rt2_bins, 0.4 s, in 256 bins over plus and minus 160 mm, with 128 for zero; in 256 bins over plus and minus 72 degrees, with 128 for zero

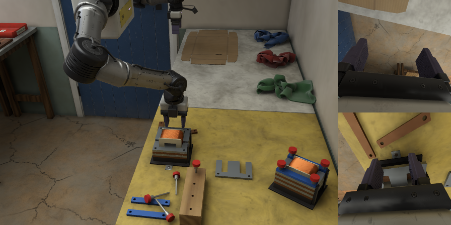R 341 -399 82, 0 9 -100, 100 -3 0, 50. L 263 365 179, 0 0 -100, 0 -100 0, 94. Base. Camera 488 -1437 793, -13 83 -54, 99 13 -4

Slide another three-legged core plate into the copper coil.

0 128 134 119 121 128 128 118 128 128 128 128 128 128 0 128 128 128
